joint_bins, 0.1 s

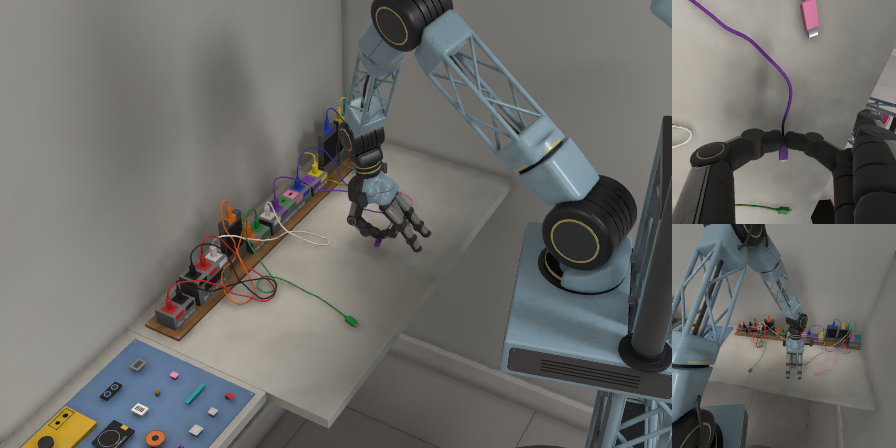R joints 19 47 -17 111 17 35 139, 518 -313 869, -19 6 -98, -98 10 20, 0, tips 0 -12 159, 30 103 173, 0 9 161, -30 99 175. Torso joints 591. Base. Camera 122 1434 2290, 22 -76 -61, -96 -27 -2

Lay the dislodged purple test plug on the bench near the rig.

127 126 127 129 128 130 128 0 128 128 128 128 128 128 128 128 128 128 128 128 128 128 128 128
